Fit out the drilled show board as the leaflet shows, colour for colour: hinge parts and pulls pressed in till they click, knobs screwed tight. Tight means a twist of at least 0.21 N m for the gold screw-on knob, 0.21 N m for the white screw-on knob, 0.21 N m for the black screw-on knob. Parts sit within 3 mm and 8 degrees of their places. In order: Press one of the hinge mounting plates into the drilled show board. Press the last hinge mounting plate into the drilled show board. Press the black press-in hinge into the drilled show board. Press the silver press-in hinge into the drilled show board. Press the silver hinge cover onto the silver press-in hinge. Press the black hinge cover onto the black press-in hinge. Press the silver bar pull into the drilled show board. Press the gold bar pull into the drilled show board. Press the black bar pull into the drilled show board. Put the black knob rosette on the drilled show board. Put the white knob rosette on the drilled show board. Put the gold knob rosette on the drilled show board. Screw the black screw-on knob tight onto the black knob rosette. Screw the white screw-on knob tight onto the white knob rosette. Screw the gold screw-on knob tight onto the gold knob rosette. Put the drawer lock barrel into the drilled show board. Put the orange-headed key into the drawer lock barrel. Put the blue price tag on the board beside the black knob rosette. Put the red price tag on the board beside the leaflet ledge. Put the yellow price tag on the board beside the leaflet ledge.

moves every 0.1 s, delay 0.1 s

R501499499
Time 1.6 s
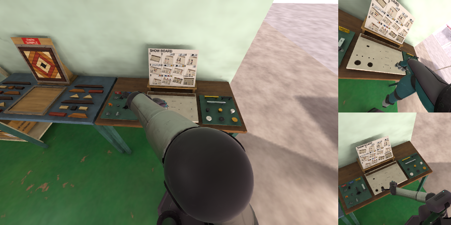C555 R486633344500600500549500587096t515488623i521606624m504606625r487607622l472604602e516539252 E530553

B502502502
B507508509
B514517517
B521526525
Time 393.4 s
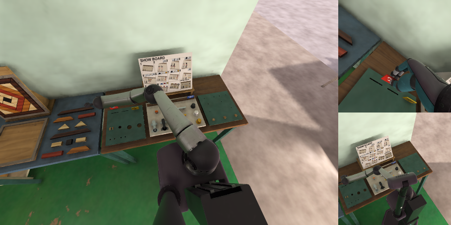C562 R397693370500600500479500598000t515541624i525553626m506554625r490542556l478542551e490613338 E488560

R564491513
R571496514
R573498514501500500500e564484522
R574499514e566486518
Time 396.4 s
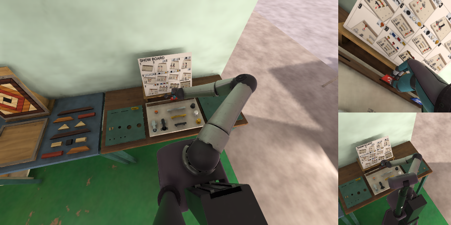C562 R514700397498600506479493598000t515541624i524553626m506554625r490543556l478542551e586597334 E488560

R501503498
R500503499
R500502499
hold
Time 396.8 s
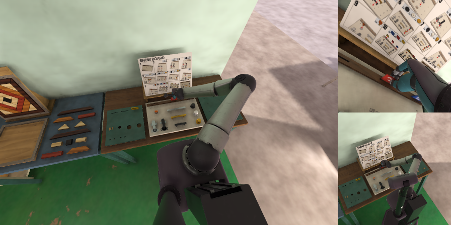C562 R514701397498600505483495598000t515541624i524553626m506554625r490543556l478542551e586597335 E488560

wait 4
R499500499
hold
hold
hold
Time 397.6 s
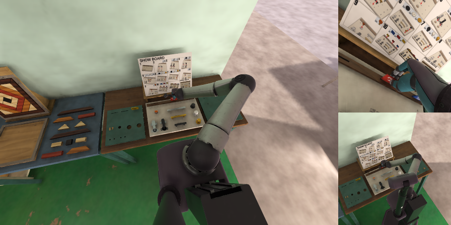C562 R514702397498600505483495599000t515541624i524553626m506554625r490543556l478542551e585598335 E488560

hold
R499500498
R499501498
R499502499
R500502499e502507500
R500502499e502506500
hold
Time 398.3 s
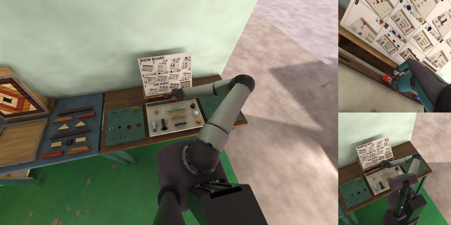C562 R514703396498600505483495598000t515541624i524553626m506554625r490543556l478542551e586599335 E488560

hold
hold
R500501499
R500502499
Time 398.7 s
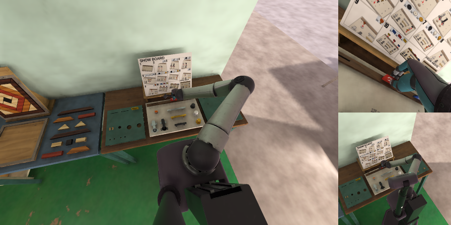C562 R514703396498600505483495598000t515541624i524553626m506554625r490543556l478542551e586600335 E488560

R500503499
R500504499
R500504499
R500504499
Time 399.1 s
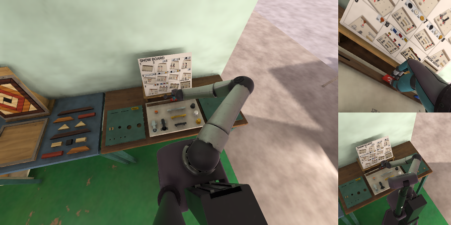C562 R514704396498600505484495599000t515541624i524553626m506554625r490543556l478542551e586601335 E488560

R500503499
R500503499
hold
hold
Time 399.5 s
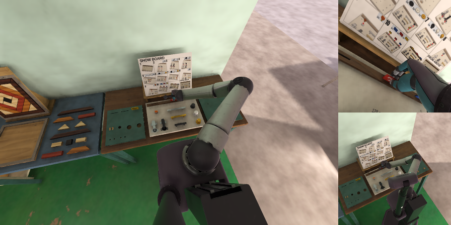C562 R514705397498600505483495598000t515541624i524553626m506554625r490543556l478542551e586602336 E488560

hold
Rt502511496i499494498m500496498
R500500499t500500501i500499500m500499500
Rt500498500i500502500m500502500
Rt500496500i500505500m500504500
Rt500491499i501511499m500511500r500499502l500499501
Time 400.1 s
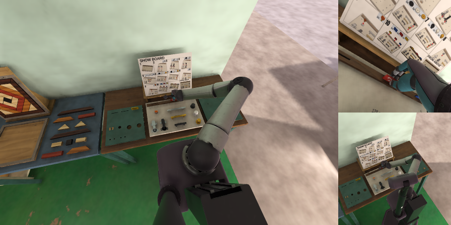C562 R514706396498600505483495599002t515538625i524555626m506556625r490543556l478542551e586602336 E488560

R500499499t500486499i500515500m500513500r500498506l501498505
R500497499t500490499i499510499m500509500r500499504l500498503
R500494499t500495500i499504500m500503500r500497504l501498505
R500484499r500499505l500499504
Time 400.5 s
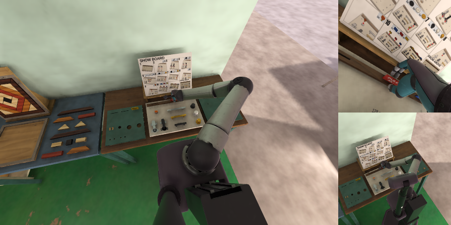C562 R514705396498600505484495599026t515526624i523568625m506567625r490541560l478540555e586601335 E488560

R498474498l501499504e497479497
R487472496e491479501
R472477493r500500502l501500502e484485507
R454485489499499500500r500500501l500500501e473495516
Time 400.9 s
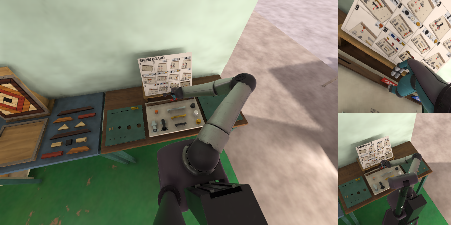C562 R510697396498600505483495598026t515526624i523567625m506567625r490540565l479539559e584595336 E488560

R442492487e464503522
R433497485499499499500e455507526
R430499484499499499500e448511527
R428499483499499499500e445511525
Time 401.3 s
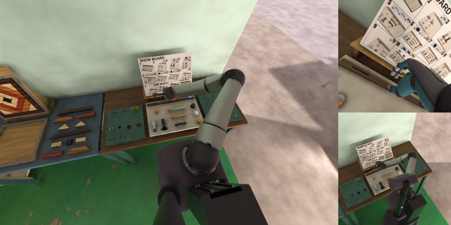C562 R491696392498600504482496598026t515526624i523567625m506567625r490540566l478539560e571596343 E488560

R428499483499499499500e443511522
R428499483499499499500e441512519
R428499483498498499500e439514516
R428499483
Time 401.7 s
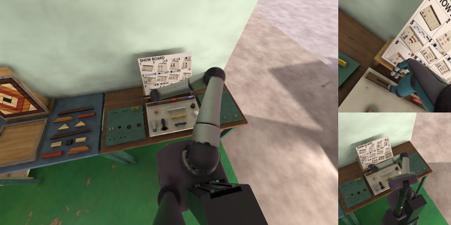C562 R468696386499600502481498598026t515526624i523567625m506567625r490540566l478539560e553600349 E488560

R428499483
R429502483499499500500e438516505
R431505483499499500500
R439514485
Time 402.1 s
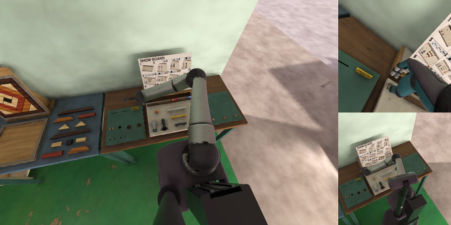C562 R445697381500600500480500598026t515526624i523567625m506567625r490540566l478539560e533605351 E488560

R450523487
R464525491
R477522494
R488514496
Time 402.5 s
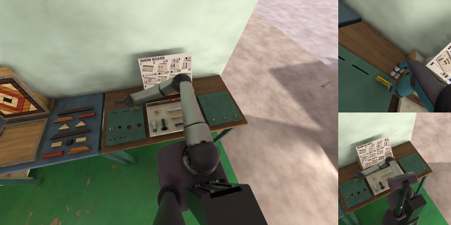C562 R432704378500600500479500598026t515526624i523567625m506567625r490540566l478539560e519612350 E488560

hold
hold
hold
hold
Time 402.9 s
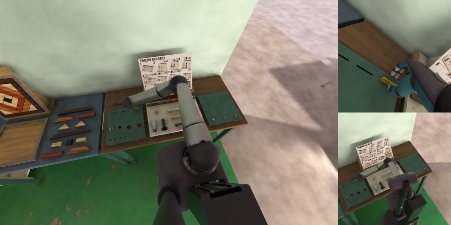C562 R430706378500600500479500598026t515526624i523567625m506567625r490540566l478539560e517613350 E488560

hold
hold
R502499500
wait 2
R502506499t500505500i500495500m500495500
R502513499500499500500
R502518498t500505500i500495500m500495500e498514499
R502517498t500505500i500495500m500495500e498515500
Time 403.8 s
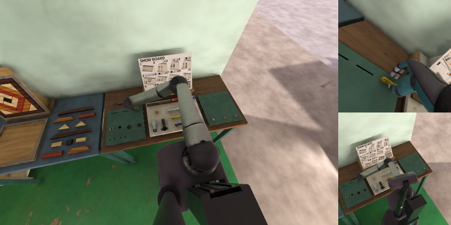C562 R430709378500600500479500598017t515530624i523563625m506563625r490540566l478539560e517615350 E488560

R502513498t500505500i500495500m500495500
R501508499t500505500i500495500m500495500
Rt500505500i500494500m500495500
Rt500505500i500495500m500495500
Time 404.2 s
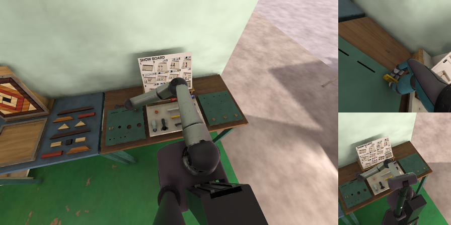C562 R430711377500600500479500598006t515536625i524557626m506557625r490540566l478539560e517616350 E488560

Rt500505500i500494500m500495500
Rt500502500m500498500
Rt501508497i499496498m500497498l500500499
Rt502516493i498494496m499494496r500500497l501500497
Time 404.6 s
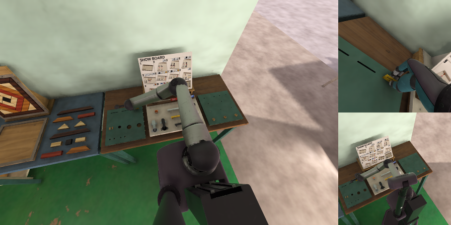C562 R430711378500600500479500598001t515538625i524553626m507553626r490540566l478539560e517616350 E488560

Rt503521491i498492496m499492495
Ri498491496r500500497l501501497
R502497499i498490496m499491495r500500497l501501497
R502494499t502518493
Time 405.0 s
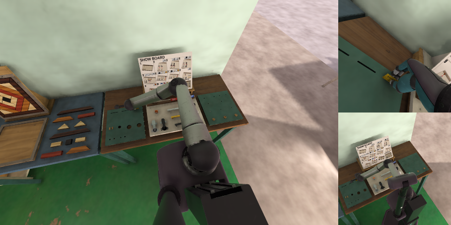C562 R430712377500600500479500598000t515540624i524553625m506553625r490540563l479539556e517616350 E488560

R501485499r500500497l500500498
R501474499r500501497l500500498
R503465500
R507461501m500491496r500501498l500501498
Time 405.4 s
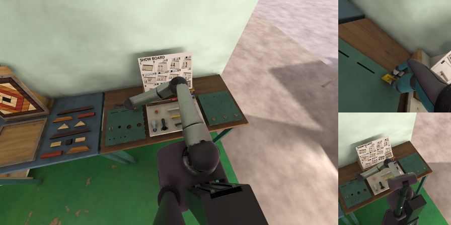C562 R430707377500600500479500598000t515540624i524553625m506553625r490540559l479540553e518612350 E488560

R513461502e516476502
R520463504e524478503
R531468506501500500500r500501499l500501499e533479503
R543473509503500500500
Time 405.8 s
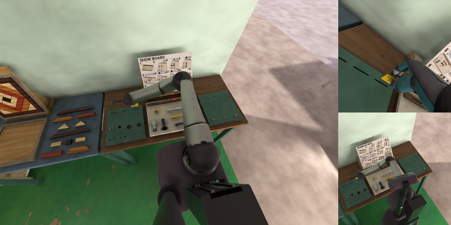C562 R434695378500600500479500598000t515540624i524553625m507553625r490541558l478541552e525605351 E488560

R554482511504500501500
R561491513504500501500r499501499e554483498
R565500514503500501500e555490496
R564509513503500501500e552498495
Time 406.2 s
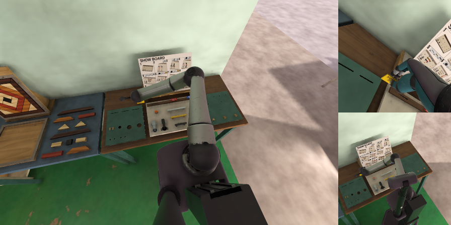C562 R451690383499600504479496598000t515540624i524553625m507553625r490542557l478542551e541599351 E488560

R557517511e545504495
R547524509e535510496
R535524507500500500500e524512497
R525519504e515512498
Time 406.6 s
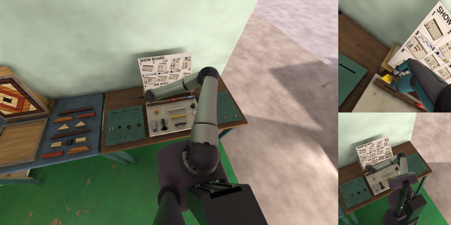C562 R468696387498600507479493597000t515540624i524553625m507553625r490542556l478542551e554601349 E488560

R515512502
hold
hold
hold
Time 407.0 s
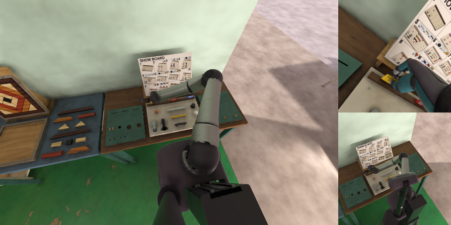C562 R473700388498600506479494598000t515540624i524553625m507553625r490542556l478542551e556603349 E488560

hold
R501501498501502498500
R501502497502502497500
R500503497502502497500
R501503498
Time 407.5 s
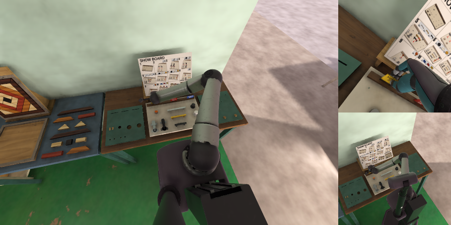C562 R473701388501600507480493598000t515540624i524553625m507553625r490542556l478542551e555603349 E488560

hold
R501501499
hold
hold
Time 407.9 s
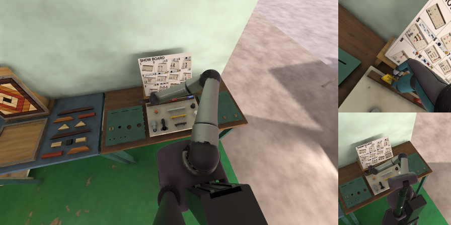C562 R473702388502600508481492598000t515540624i524553625m507553625r490542556l478542551e554603350 E488560

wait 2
R500500499
R500501499
R500502499
hold
R501502499
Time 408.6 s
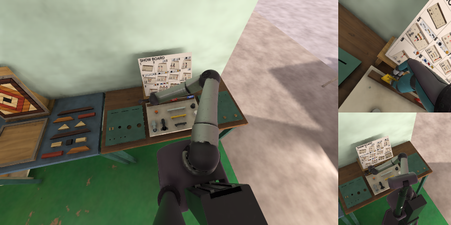C562 R473702387502600508481492598000t515540624i524553625m507553625r490542556l478542551e554604350 E488560

hold
hold
R500500500t503518493i497490496m498490495r500501499
hold
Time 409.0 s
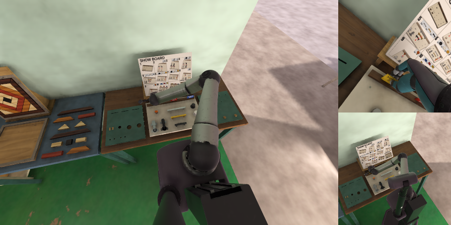C562 R473703387502600508481492598000t515540624i524553625m507553625r490542556l478542551e554604350 E488560

hold
hold
R501500499
R501502499
R501503499
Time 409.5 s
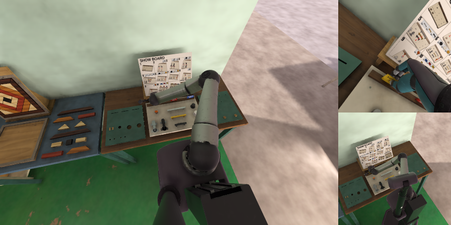C562 R473703388502600508481492598000t515540624i524553625m505553625r490543556l478542551e554605350 E488560

R501504499
R501504499
R501504499
R501503499
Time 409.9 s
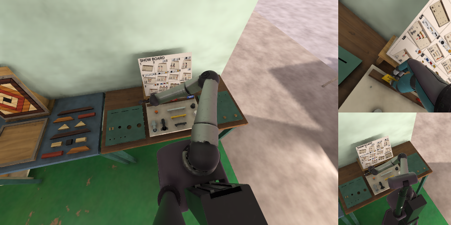C562 R473705388502600508481492598000t515540624i524553625m505553625r490543556l478542551e553606350 E488560

R501503499
hold
hold
hold
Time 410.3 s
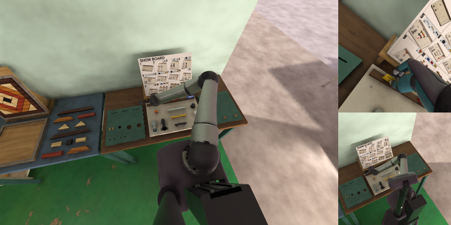C562 R473705388502600508481492598000t515540624i524553625m505553625r490543556l478542551e553606350 E488560

hold
Rt502514495i498493497m500493496
R500499499t501505499i499498499m500498499
Rt500499500i500501500m500501500
Rt500497500i500503500m500503500
Rt500495500i500505500m500505500
R501499500t500484499i501515500m500515499r500498504l501498502
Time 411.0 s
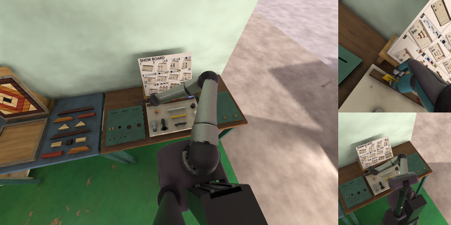C562 R473705387502600508481492598003t515537624i524555625m505555625r490543556l478542551e553606350 E488560

R501498500t500487500i500515500m500514500r500499504l501497503
R501494499i500511500m501510500r500498507l500499504
R501484499l500499503
R501472499r500500504e504483497
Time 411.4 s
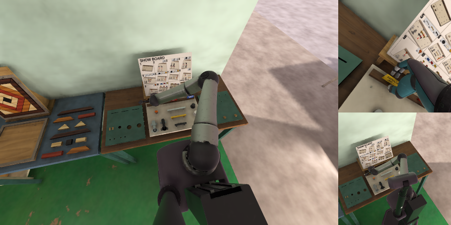C562 R473705387502600508481493598030t515524624i524570625m506569625r490541561l478539555e553605350 E488560

R503462499r500500502l501500502e507476495
R505458498r500500502l501500502e510472493
R510456498r500500502e514468490
R514457497r500500502l500500502e517468488
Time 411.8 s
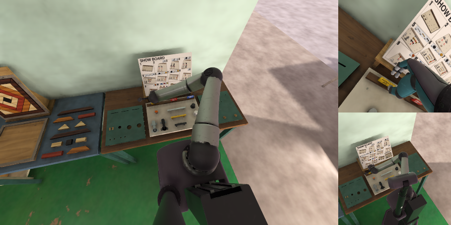C562 R473693387502600508481492598031t515524624i524570625m506569625r490541565l479539557e557596348 E488560

R521460496l500500502e522468485
R527464494e526471483
R536470492e533472479
R544476491499500500500e538474475
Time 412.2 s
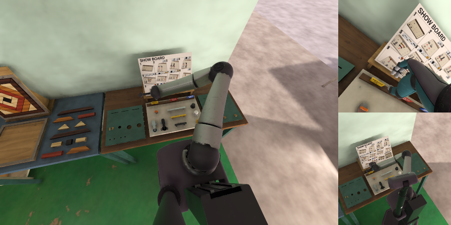C562 R480681386502600508481492598031t515524624i524570625m506569625r490541566l479539559e565586343 E488560

R555483490e545476469
R563489488498499500500e550479464
R570494487e553482458
R573497486498500500500e552483454
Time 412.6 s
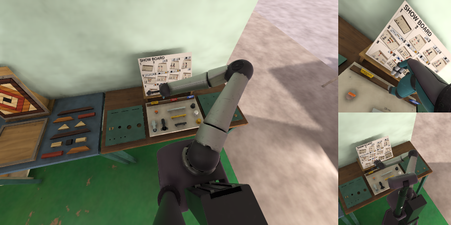C562 R497675384502600507480493598031t515524624i524570625m506569625r490541566l479539559e580579332 E488560

R573499486498500501500e548484450
R573500486e543483448
R573500485498500500500e538483446
R573500485498500500500e532482445
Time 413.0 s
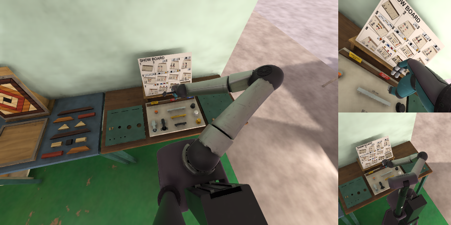C562 R520675380501600506480495598031t515524624i524570625m506569625r490541566l479539559e595574316 E488560

R574500485e525480445
R574500486e518478447
R573499486499499500500e510475451
R573499486498499501500e501473458
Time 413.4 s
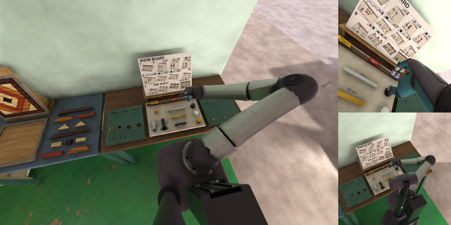C562 R544675376501600504480496598031t515524624i524570625m506569625r490541566l479539559e602567299 E488560

R573499486
R573499486
R573499486499500500500
R572499486
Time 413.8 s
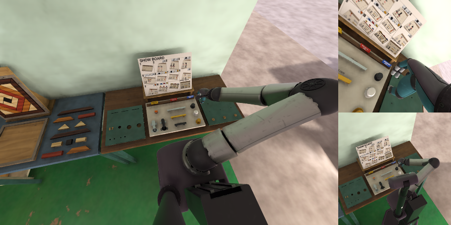C562 R567676372500600502479498598031t515524624i524570625m506569625r490541566l479539559e599558290 E488560

R568498487498500500500
R561498488
R548500491
R535501493
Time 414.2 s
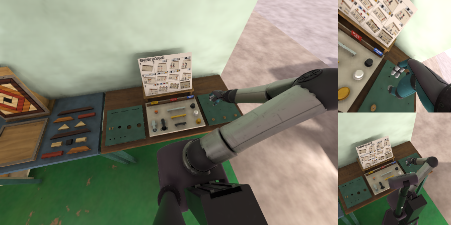C562 R589675368500600501479499598031t515524624i524570625m506569625r490541566l479539559e592552291 E488560

R521502495
hold
hold
hold
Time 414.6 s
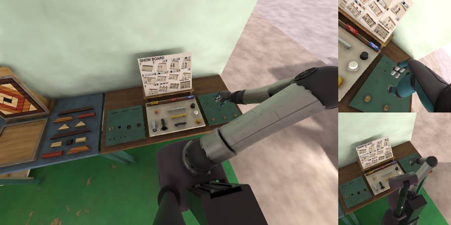C562 R596676367500600500479500598031t515524624i524570625m506569625r490541566l479539559e593553291 E488560

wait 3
R498499499
R497499499
hold
hold
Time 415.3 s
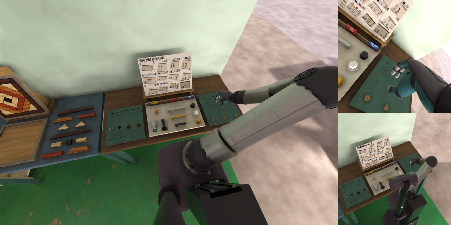C562 R595676367500600500479500598031t515524624i524570625m506569625r490541566l479539559e593552291 E488560

hold
R499500499
hold
hold
